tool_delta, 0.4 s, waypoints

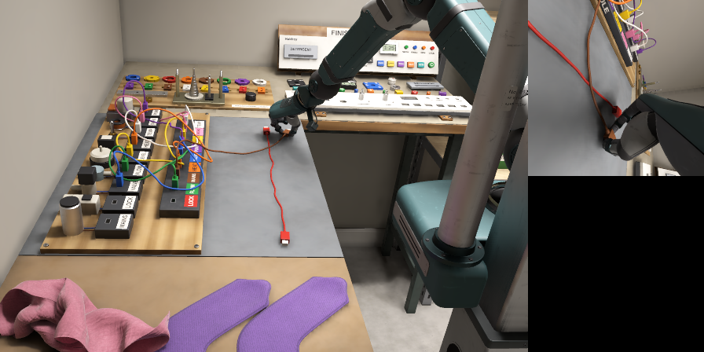R 97 593 1306, 18 86 47, -93 0 36, 6, tips 15 31 124, 16 60 125, 7 44 67. Base. Camera 608, 3 49 87, 100 -6 0

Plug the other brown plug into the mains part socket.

R486505473501500501494t501507498i501493498m500501498 B500500500
